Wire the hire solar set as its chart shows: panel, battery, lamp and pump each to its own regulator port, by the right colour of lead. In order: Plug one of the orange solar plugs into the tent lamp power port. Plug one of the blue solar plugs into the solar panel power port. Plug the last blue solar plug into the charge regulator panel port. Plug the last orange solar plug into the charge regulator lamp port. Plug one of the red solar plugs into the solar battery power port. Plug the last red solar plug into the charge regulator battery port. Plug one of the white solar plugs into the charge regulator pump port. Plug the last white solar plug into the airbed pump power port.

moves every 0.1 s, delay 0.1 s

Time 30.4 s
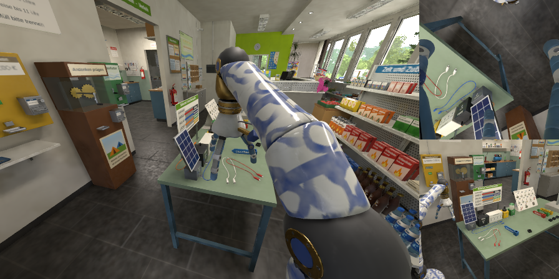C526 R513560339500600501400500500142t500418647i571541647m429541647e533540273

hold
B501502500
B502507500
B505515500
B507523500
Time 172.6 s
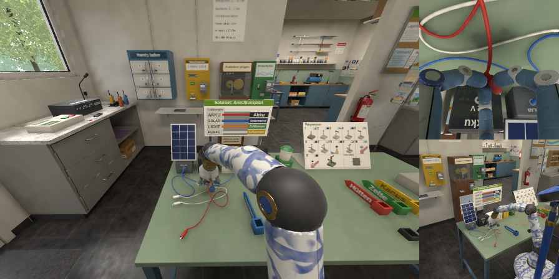C526 R498625389493592539410478537009t500488631i511508632m489500631e531546292

R504514534509531512500
R502515528508527511500
R501516521507520509500
R500513515505512506500
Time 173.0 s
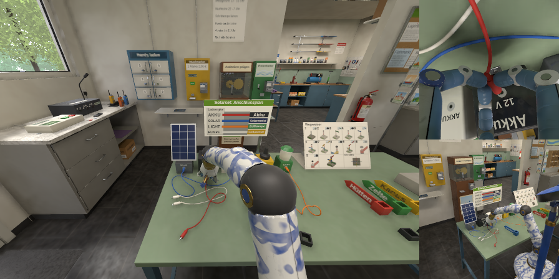C526 R500631404498586550439459568008t500488631i511508632m489500631e526550299

R500509510502505502500
R500506506t500502499i491493495m507503497
Ri493493496m506504498
hold
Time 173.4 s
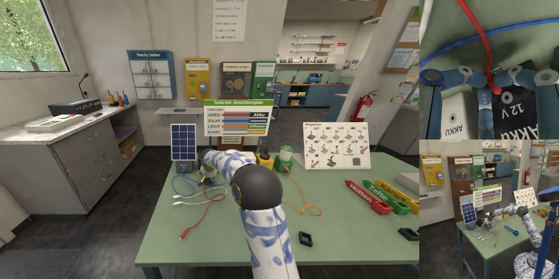C526 R501635409500584554449454573008t500488631i511508632m489500631e523553303

hold
R500499500
R499496504502497498500
R498494508503495497500
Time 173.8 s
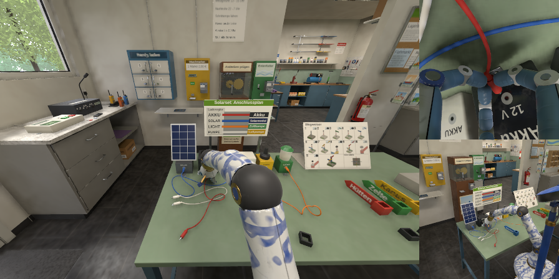C526 R501635409500584554449454573009t500488631i511508633m489500631e523553303

R499496510502496497500
R500498509
hold
R500499502
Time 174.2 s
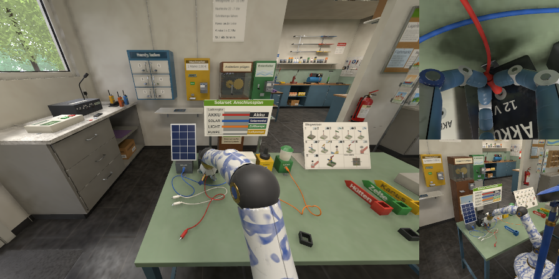C526 R500634413500583556444454569009t500488631i511508633m489500631e523554305

Ri491493494m507503497
Rt500503498i490492493m508503497
Rt500505496i488491491m510502495
R500498500501500500500t500508494i485490488m513500492
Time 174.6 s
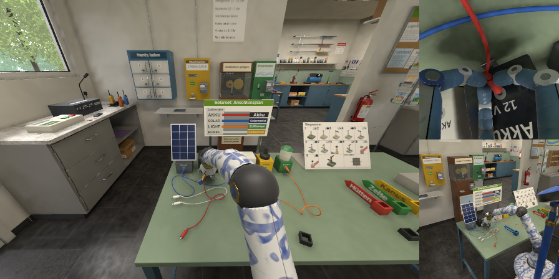C526 R500634413500583556444454569009t500488631i511508633m489499631e523554305

R500497500502500500500
R500495500502500501500
R500494500503500501500i485489488
R501494501503500500500
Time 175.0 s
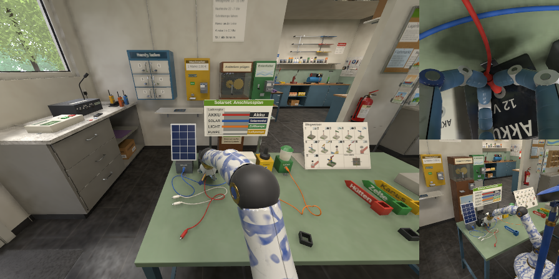C526 R500633413500582558444452568008t500488631i511508633m490498631e523554304

R501493501503500500500
R501493501504500500500
R500494502504500500500
R500496504t500509495i483489486m513500491
